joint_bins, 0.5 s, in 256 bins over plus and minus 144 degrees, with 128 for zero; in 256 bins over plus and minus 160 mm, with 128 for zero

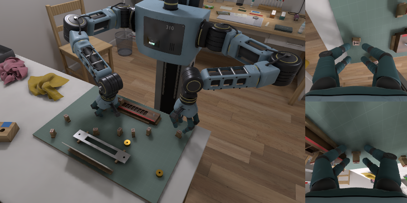R joints 95 17 -111 88 97 -97 93, 431 -117 32, -18 -40 -90, 91 -42 0, 38, tips 19 -29 130, 19 26 130, -19 24 131, -19 -24 131. L joints 92 68 -98 128 -94 85 -42, 376 231 62, 0 0 -100, -21 -98 0, 24, tips 19 20 131, 19 -20 131, -19 -20 131, -19 20 131. Torso joints 625. Base. Camera 915 352 659, -67 -32 -66, -46 89 4

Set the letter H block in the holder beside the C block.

132 138 131 139 127 135 129 59 128 135 129 128 121 128 128 126 129 128 130 128 128 128 128 128 128 128 128 55 128 128 128 128 128 128 128 128 128 128 128 128 128 128 128 128
